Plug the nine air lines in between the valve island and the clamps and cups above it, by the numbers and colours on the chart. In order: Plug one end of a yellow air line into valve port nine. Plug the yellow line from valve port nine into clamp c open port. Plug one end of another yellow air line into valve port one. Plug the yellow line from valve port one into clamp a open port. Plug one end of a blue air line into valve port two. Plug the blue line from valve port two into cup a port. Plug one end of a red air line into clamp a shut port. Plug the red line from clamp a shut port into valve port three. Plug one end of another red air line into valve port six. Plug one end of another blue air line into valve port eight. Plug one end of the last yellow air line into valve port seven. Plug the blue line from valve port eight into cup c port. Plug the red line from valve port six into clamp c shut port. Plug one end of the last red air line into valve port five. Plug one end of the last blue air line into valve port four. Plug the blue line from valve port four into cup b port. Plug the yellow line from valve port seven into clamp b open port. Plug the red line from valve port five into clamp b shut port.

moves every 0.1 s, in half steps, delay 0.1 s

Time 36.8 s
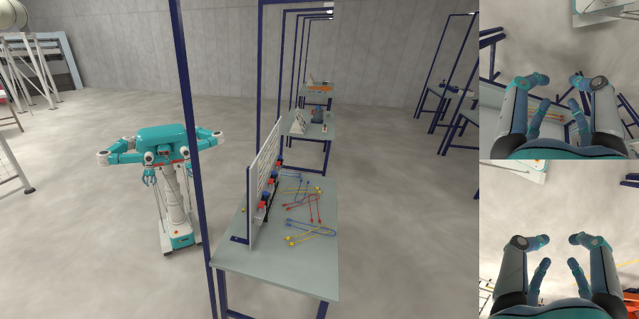C529 R328755614486598486500486401044t500471623i528500623m500528623r472500623e266694603 L406755648519598505416514552044t500529623i529500623m500471623r471500623e455693686

R502498501 B569520563
B569522562
B568524561
B566526559
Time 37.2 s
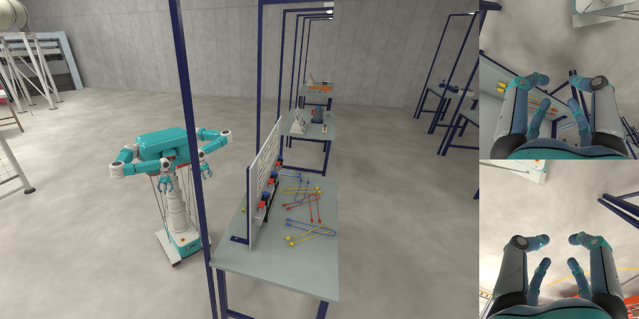C529 R366755590490598483525486404044t500471623i528500623m500528623r472500623e309694564 L433755642517598509406514530044t500529623i529500623m500471623r471500623e472693691

B565528557
L501498503 B562529554
B559531551
B555533545
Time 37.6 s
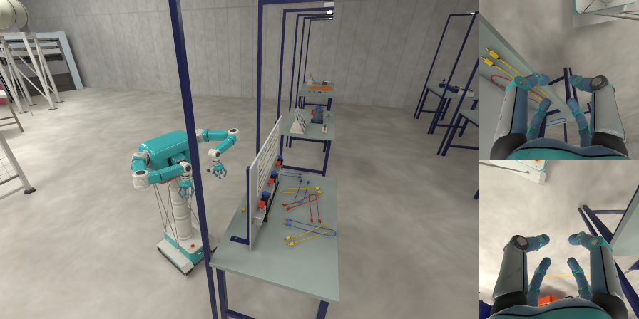C529 R408755576494598482547486413044t500471623i528500623m500528623r472500623e358694537 L460755643515598513401514507044t500529623i529500623m500471623r471500623e486693700

B551534540
L500498500 B547536535
B542537531
B537539525
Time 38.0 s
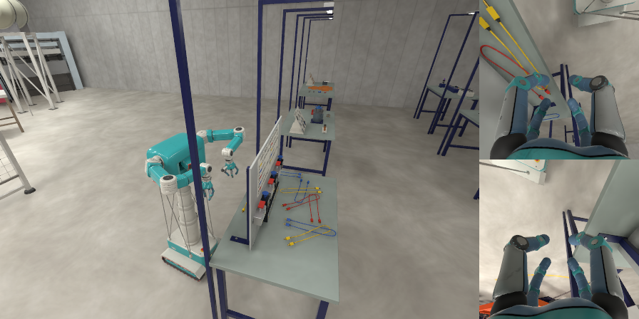C529 R443755572498598481563486423044t500471623i528500623m500528623r472500623e402694524 L482755648512598516402514488044t500529623i529500623m500471623r471500623e497693708

B531540519
B526541512
B520543505
B513544498
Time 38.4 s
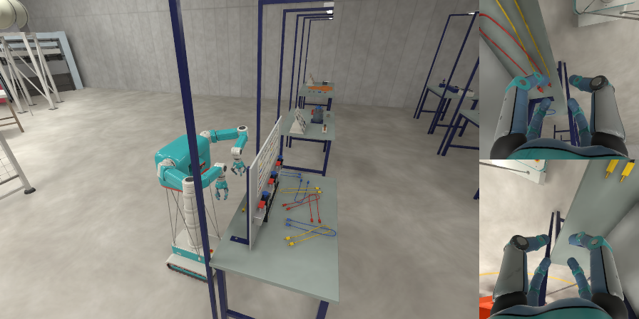C529 R467755573500598481572486432044t500471623i528500623m500528623r472500623e432694520 L496755653510598517404514476044t500529623i529500623m500471623r471500623e503693715

B507544490
B502545483
R496496500 L496496498
hold
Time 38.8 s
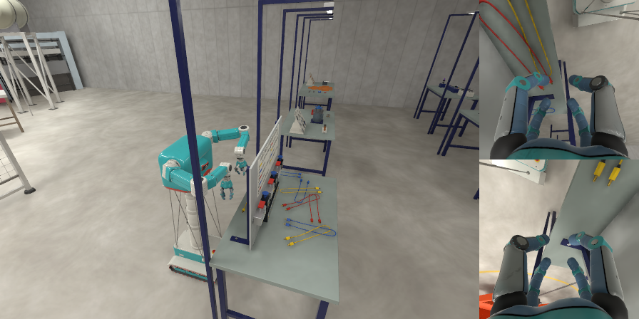C529 R473755573500598480573486433044t500471623i528500623m500528623r472500623e438694519 L501755653509598517404514474044t500529623i529500623m500471623r471500623e506693715

L499498502
hold
hold
L496496498
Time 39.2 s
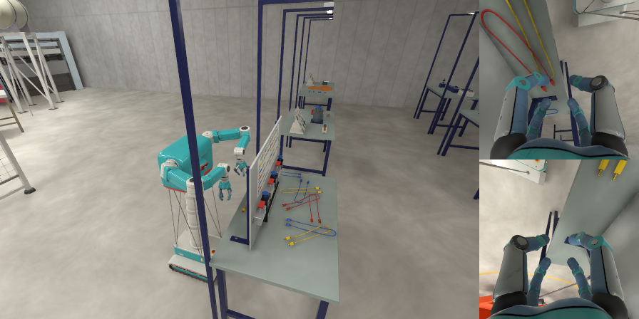C529 R471755572500598481572486432044t500471623i528500623m500528623r472500623e436694519 L501755652510598517404514475044t500529623i529500623m500471623r471500623e507693713

hold
hold
R499498502
B500500501
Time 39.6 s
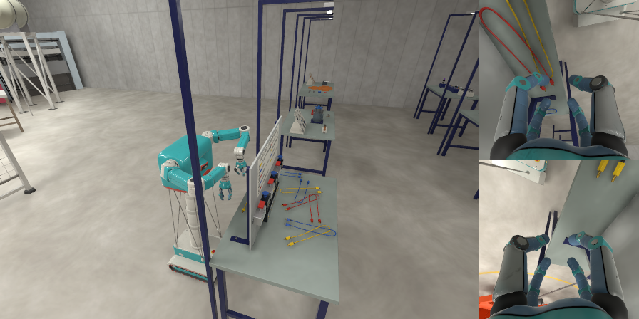C529 R472755572500598481572486432044t500471623i528500623m500528623r472500623e437694519 L500755652510598517404514475044t500529623i529500623m500471623r471500623e506693714

B503500510
B509500528
B514501544
L503500504 B517502544
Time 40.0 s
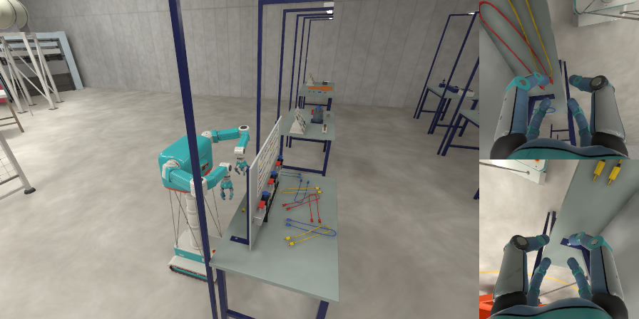C529 R476755574502598481575486436044t500471623i528500623m500528623r472500623e444694520 L501755655509598518405514471044t500529623i529500623m500471623r471500623e505693718

R503498499 B516503541
B512505527
B505506508
R494496499 L496496498
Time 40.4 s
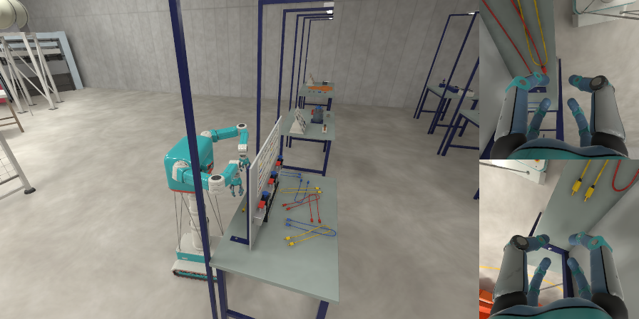C529 R492755582503598481583487446044t500471623i528500623m500528623r472500623e466694524 L506755666506598519410514459044t500529623i529500623m500471623r471500623e501693728

hold
hold
hold
hold
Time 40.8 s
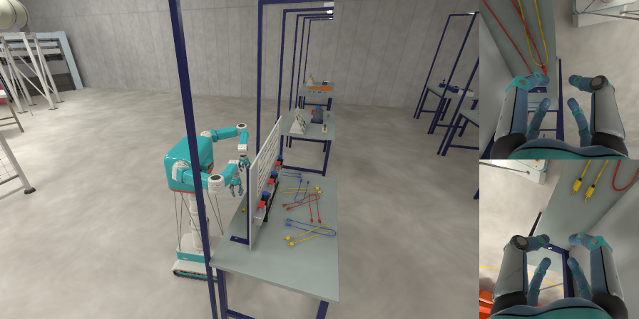C529 R490755582504598481583486445044t500471623i528500623m500528623r472500623e465694524 L505755666507598519410514459044t500529623i529500623m500471623r471500623e501693728

L496496500
hold
hold
hold
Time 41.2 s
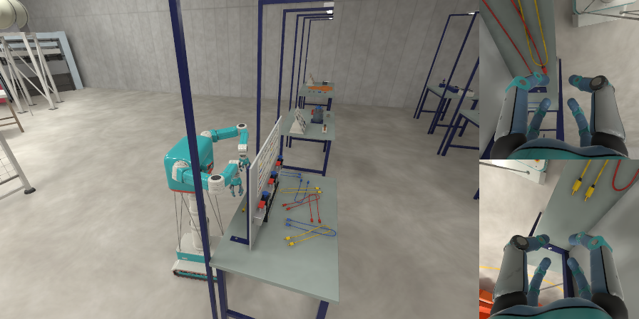C529 R490755582504598481583486445044t500471623i528500623m500528623r472500623e465694524 L505755666507598519410514459044t500529623i529500623m500471623r471500623e501693728

R504500513500504500500 L510500507500498500500 B500500500
R510508528500508500500 L523508516500496500500
R518530543498516499500 L536532525503492499500
R526554550498522499500 L545556530503488499500
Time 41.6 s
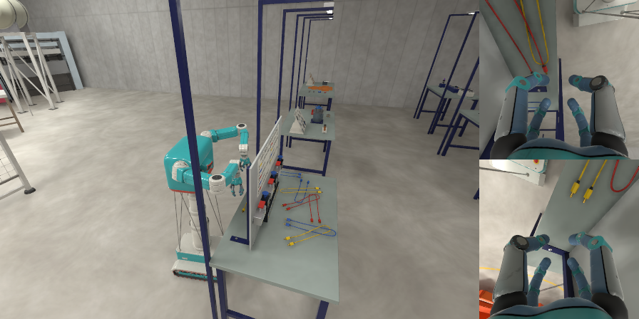C529 R491756585503598481581486443044t500471623i528500623m500528623r472500623e467695527 L508756667506598519410514458044t500529623i529500623m500471623r471500623e500693729

R526580550497526501500 L544580527503486499500
R524598546497528501500 L540596527503486499500
R520606544496528498500 L536604525503486499500
R520604544496528498500 L538604526502486496500
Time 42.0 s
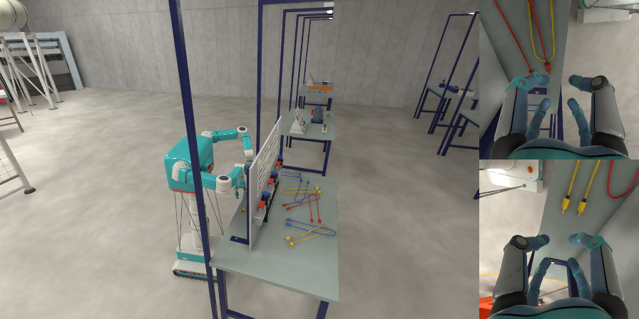C529 R498775596498598478567485428044t500471623i528500623m500528623r472500623e475710543 L518775674504597522416515448044t500529623i529500623m500471623r471500623e500706730

R522598545498528499500e510562568 L538598526502488496500e498550490
R520588544498524499500 L536588525503488499500
R515564532498518499500 L528564519503490499500
R508540520500512500500 L516540513501494498500
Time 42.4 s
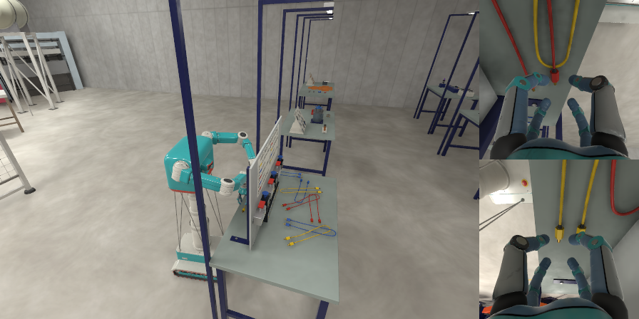C529 R502794604494597477554483417044t500471623i528500623m500528623r472500623e476720554 L526794678503597524421517442044t500529623i529500623m500471623r471500623e500714728

R504516509 L506516505
R500504504
hold
hold
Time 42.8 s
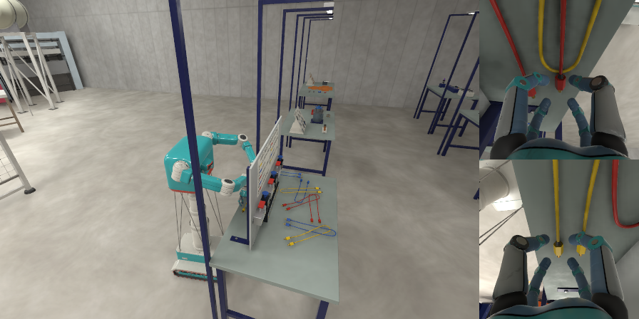C529 R503800607493597477549483415044t500471623i528500623m500528623r472500623e476724559 L528800680503597524422517440044t500529623i529500623m500471623r471500623e500718727

hold
hold
hold
L498496499
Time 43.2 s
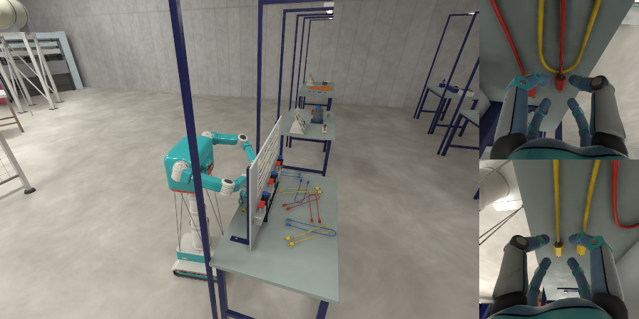C529 R503800607493597477549483415044t500471623i528500623m500528623r472500623e476724559 L528800680503597524422517440044t500529623i529500623m500471623r471500623e500718727

hold
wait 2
R494508490t500503499i496500499m500496499r504500499
R491518482499498497500t500511497i485500495m500485495r515500495
R492528480t500504499i495500499m500495499r505500499
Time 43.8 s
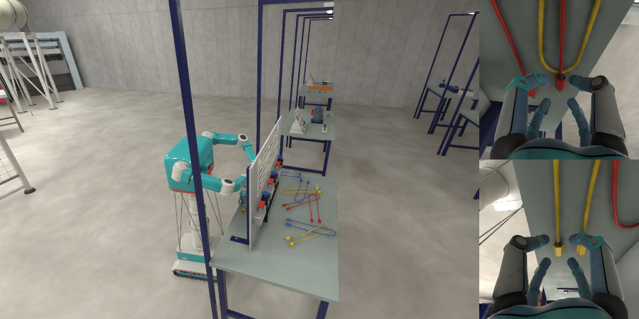C529 R503801606493597477549483415043t500472623i528500623m500528623r472500623e476724558 L528800680503597524422517440044t500529623i529500623m500471623r471500623e500718727

R494532486t500511496i485500494m500485494r515500494
R495530493500498500500t500496502i506500503m500506503r494500503
R496522498
Rm500510504r491500504
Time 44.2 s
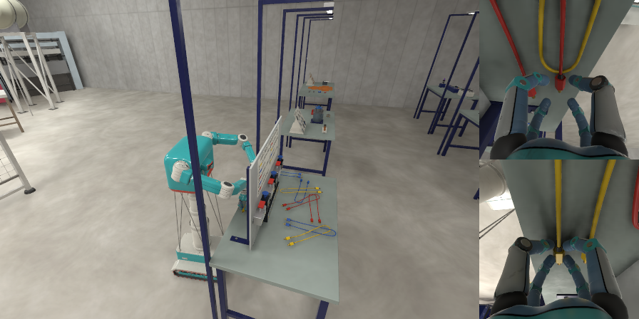C529 R502807604494597476550482415023t500481620i516500619m500518620r482500620e474728556 L528800680503597524422517440044t500529623i529500623m500471623r471500623e500718727

Rt500493503i506500502m500505502
R499510497t500492503i507500502m500502500r498500500
Rt500491504i509500503
Rt500497504i502500503m500495500r505500500
R498504499t500499503i500500502
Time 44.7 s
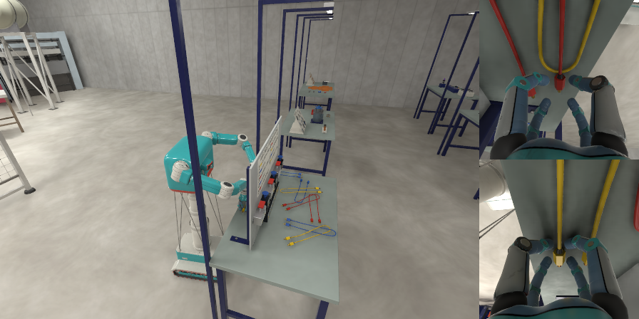C529 R502807604494597477551483416033t500480621i520500621m500526623r474500623e474728556 L528800680503597524422517440044t500529623i529500623m500471623r471500623e500718727

R500500500t500500502i499500502m500495500r505500500
R500504500t500502502i497500501m500494500r506500500
R500510500t500503501i496500501m500494500r506500500
Rt500503501i496500501m500494500r506500500
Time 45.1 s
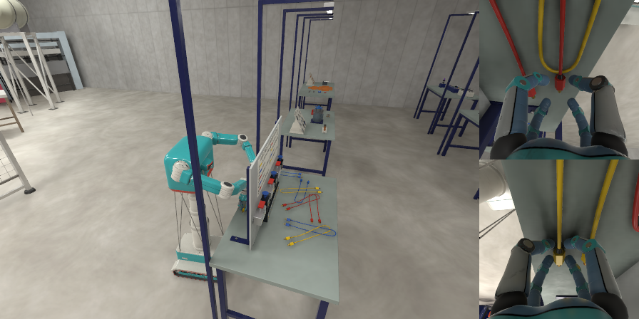C529 R502807604494597477551483416024t500483622i518500623m500520624r480500624e474728557 L528800680503597524422517440044t500529623i529500623m500471623r471500623e500718727

Rt500503501i496500500m500499499r501500499
Rt500503501i496500500
Rt500503501i496500500
Rt500499500i501500500m500497499r502500499
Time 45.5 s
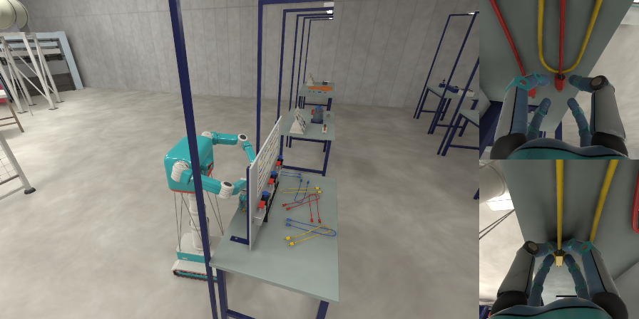C529 R502807604495597477551483416018t500488622i513500623m500520624r480500623e474728557 L528800680503597524422517440044t500529623i529500623m500471623r471500623e500718727

Rt500510494i483500490m500479490r520500490
Rt500521485i469500476m500465476r535500477
Rt500528478i462500464m500458464r541500465
R497506496
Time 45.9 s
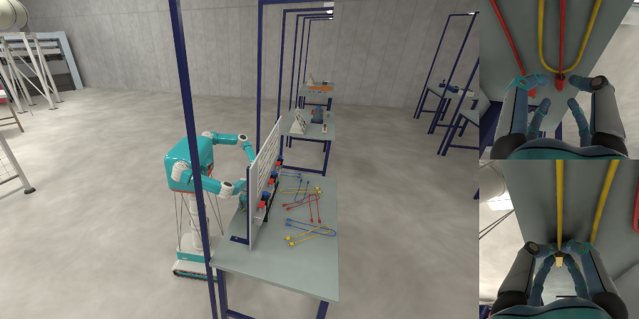C529 R502808604494597477551483416013t500490621i511500621m500517622r483500622e474728557 L528800680503597524422517440044t500529623i529500623m500471623r471500623e500718727

hold
R497502496
R497498496
R497486496
R498472499
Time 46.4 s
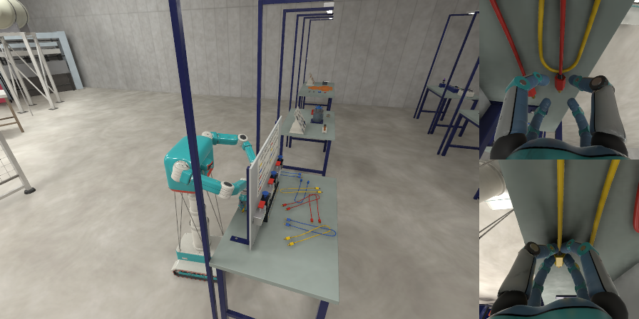C529 R502807604494597476551482416013t500491621i510500621m500517622r483500622e474728557 L528800680503597524422517440044t500529623i529500623m500471623r471500623e500718727

R499458502t500521484i468500474m500465474r535500474e506472492
R497452501t500518487i472500479m500469479r531500479
R498468499
R498488499
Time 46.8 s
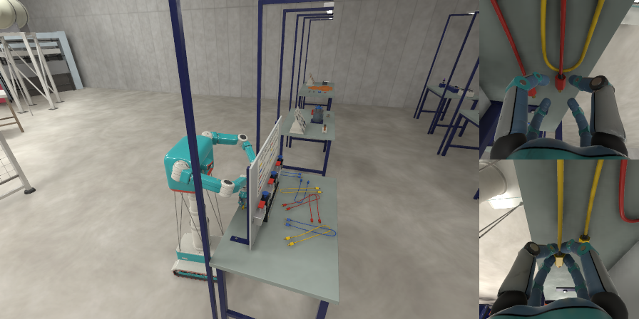C529 R502799604495597477551482416013t500491621i511500621m500517622r483500622e475723555 L528800680503597524422517440044t500529623i529500623m500471623r471500623e500717727

hold
hold
R493494487
R484492469
R474490446
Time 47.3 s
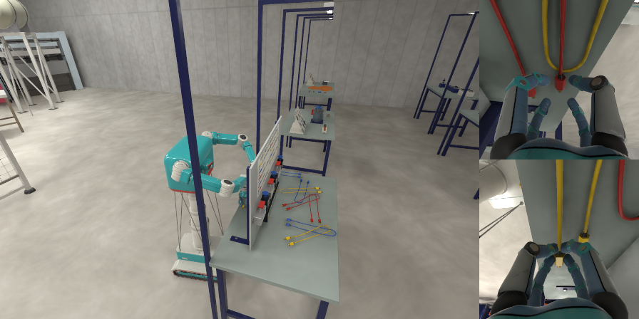C529 R502799603494597476551482416013t500490621i511500621m500517622r483500622e475723554 L528800680503597524422517440044t500529623i529500623m500471623r471500623e500718727

R464488425
R461486415e474480415
R462486417e471476420
R471488438
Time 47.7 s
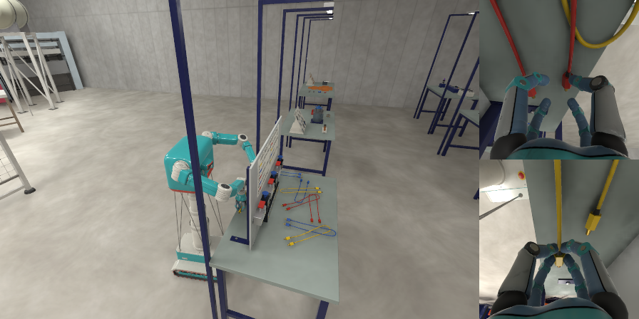C529 R495797588495597477551482416013t500490621i511500621m500517622r483500622e471720538 L528800680503597524422517440044t500529623i529500623m500471623r471500623e500718727

R480492460500500500500
R489496481
hold
hold
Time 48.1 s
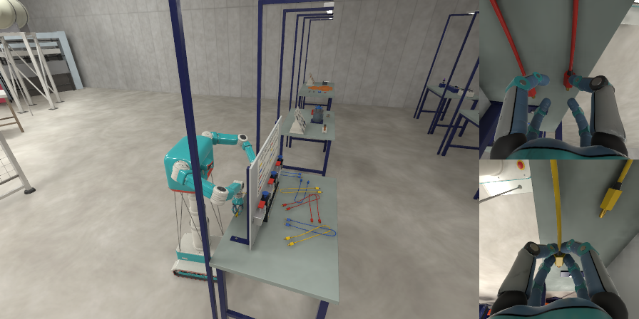C529 R490796578495597477551483416013t500490621i511500621m500517622r483500622e467717529 L528800680503597524422517440044t500529623i529500623m500471623r471500623e500718727

R497496501
hold
L496498498t500497500i497500500m500503500r503500500
L488506494t500493498i491500497m500509497r509500497
L479516489t500498500i498500500m500502500r502500500
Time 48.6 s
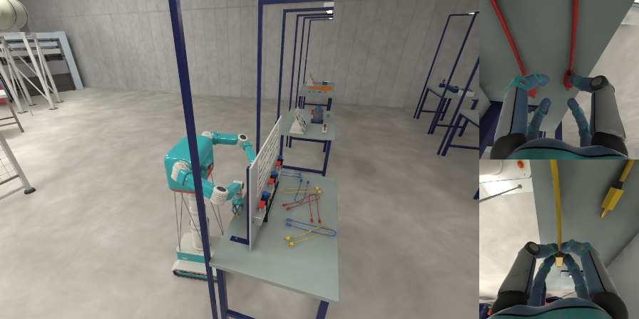C529 R490795578494597477551482416013t500490621i511500621m500517622r483500622e467717529 L528800680503597524422517440043t500528623i528500623m500472623r472500623e500718727

L475526487500502500500t500493498i490500497m500510497r510500497
L479532489t500486494i480500491m500520491r520500491
L487530495t500502501i503500502m500497502r497500502
L494524499
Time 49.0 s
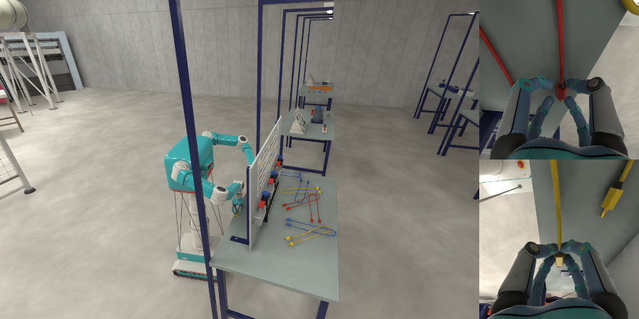C529 R490795578495597477551482416013t500490621i511500621m500517622r483500622e467717529 L524806677503597524422517440019t500516619i513500618m500484619r484500619e499722725

L496522503m500488505r488500505
Lt500508503m500494502r494500502
Lt500509504i509500503m500498500r498500500
L498512504500500500500t500511504i511500503
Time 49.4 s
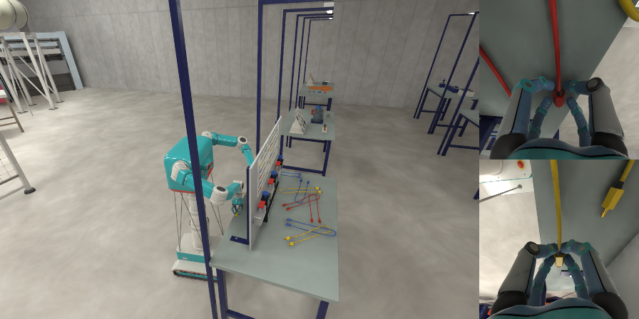C529 R490795578495597477551482416013t500490621i511500621m500517622r483500622e467717529 L523807676503597524422517440032t500519620i519500621m500473624r473500624e499723725

Lt500512505i512500504m500501500r501500500
Lt500505505i504500504m500505500r505500500
L500504504t500502504i501500503
L499500506502498501500t500501503i500500503m500506500r506500500
